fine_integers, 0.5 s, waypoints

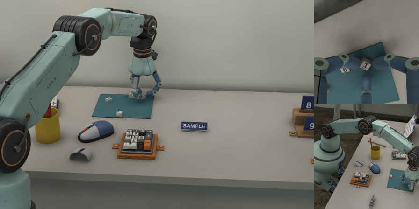R 606 -242 814, 0 0 -100, -75 -66 0, 25, tips 0 -20 133, 18 10 133, -18 10 132. Base. Camera -994 -470 1592, 89 10 -45, 11 -99 0
60637,-24239,81439,-28586,12966,41,2455,0,-2014,13300,1768,981,13258,-1774,1022,13225,0,0,0

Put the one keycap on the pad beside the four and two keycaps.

60637,-24239,80839,-28584,12966,18,1929,0,-1513,13200,1368,781,13258,-1374,822,13225,0,23,0
